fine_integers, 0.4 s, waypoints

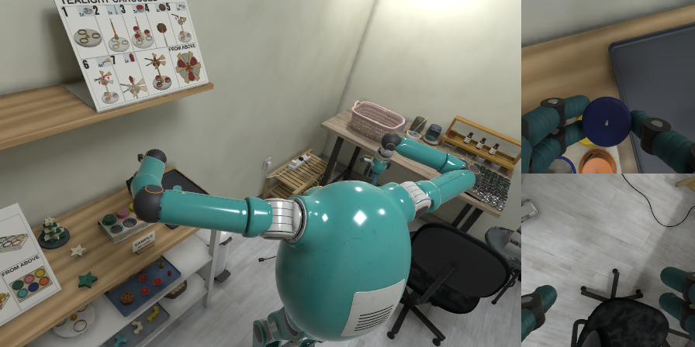R 306 -368 997, 14 -9 -99, 85 -51 16, 84, tips 0 -51 145, 12 50 146, -12 50 146. L 508 556 922, 44 20 -87, 24 -97 -10, 29, tips 0 24 145, 12 -23 147, -12 -23 147. Base. Camera -515 613 1807, 70 -38 -60, -35 -92 17
30590,-36794,99743,26045,14740,1103,8365,0,-5084,14536,1152,4994,14639,-1152,4988,14638,50841,55555,92182,-28845,-3139,-7168,2941,0,2380,14537,1151,-2265,14671,-1152,-2277,14652,0,0,0

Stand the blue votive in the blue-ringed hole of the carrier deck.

30595,-36813,99746,26037,14735,1090,8308,0,-5057,14536,1151,4987,14635,-1152,4994,14634,43445,59681,90429,-30531,489,-5650,1454,0,1327,14241,1152,-1423,14460,-1151,-1440,14441,-2,13,0
